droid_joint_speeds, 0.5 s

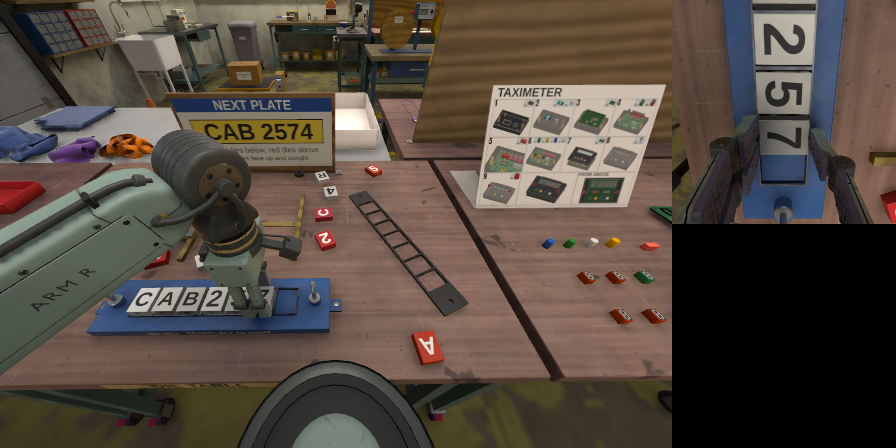R joints -107 104 55 140 -126 -100 -131, 438 132 49, 0 0 -100, 100 1 0, 46. Torso joints 549. Base. Head 0 45. Camera 237 0 421, 71 0 -71, 0 -100 0

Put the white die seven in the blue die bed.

[0.00, 0.00, 0.01, 0.00, 0.00, 0.00, 0.00, 0.54, 0.000, 0.000, 0.000, 0.000, 0.00, 0.00]
